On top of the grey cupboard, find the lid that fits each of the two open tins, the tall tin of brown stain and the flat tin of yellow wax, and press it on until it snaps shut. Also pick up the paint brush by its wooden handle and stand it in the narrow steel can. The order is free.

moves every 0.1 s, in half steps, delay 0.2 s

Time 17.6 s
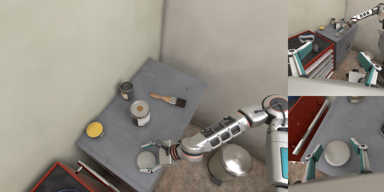C557 R496713303429570504506500600094e617646328 L507643149493536593599517501144e523691045

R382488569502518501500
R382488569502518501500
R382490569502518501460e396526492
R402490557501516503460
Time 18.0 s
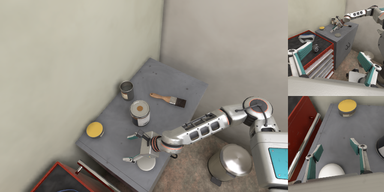C557 R476711314430570512516500599083e601652329 L507643149493536593599517501144e523691045

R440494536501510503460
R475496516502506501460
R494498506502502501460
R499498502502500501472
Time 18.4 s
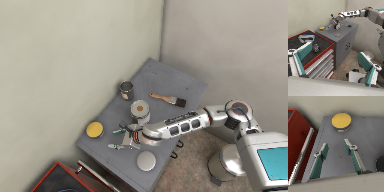C557 R462709322430570517524500597037e590654327 L507643149493536593599517501144e523691045

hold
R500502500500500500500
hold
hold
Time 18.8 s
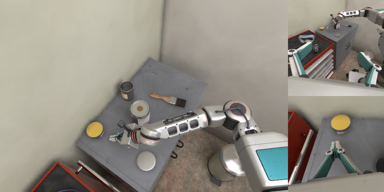C557 R461709323430570517524500597000e589654327 L507643149493536593599517501144e523691045

R513500493500498500510
R526500485500496500530
R554500470500492500500
R578500455500488500540
R597500445500484500524
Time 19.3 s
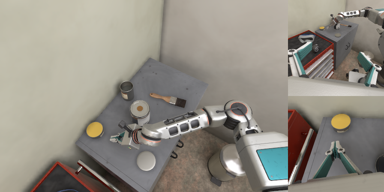C557 R464709321430570517523500597018e593654328 L507643149493536593599517501144e523691045

R606500441500484500531
R610502438498482499500
R611502437498482499533
R610502438498482499500
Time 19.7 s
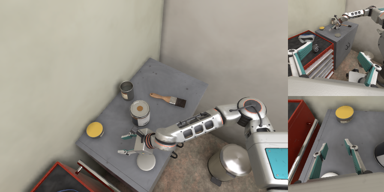C557 R480709313429569511515499599078e608649329 L507643149493536593599517501144e523691045

R603502442498484499517
R583502454498486499500
R559502466
R534502479
